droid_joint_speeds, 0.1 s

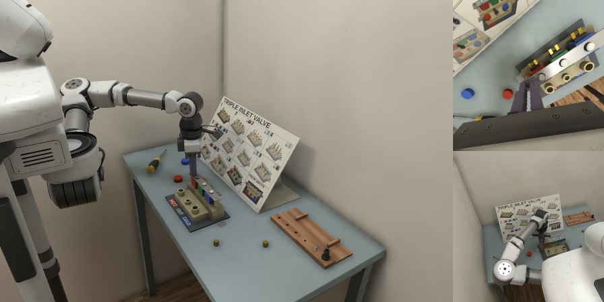R joints -82 106 79 128 70 88 -25, 592 89 89, 0 -1 -100, -39 -92 1, 8. Torso joints 545. Base. Camera 208 -751 646, 46 75 -47, 86 -51 1

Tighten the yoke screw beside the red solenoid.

[0.06, -0.27, -0.11, -0.02, 0.11, 0.26, 1.99, 1.00, 0.000, 0.000, 0.000, 0.00]
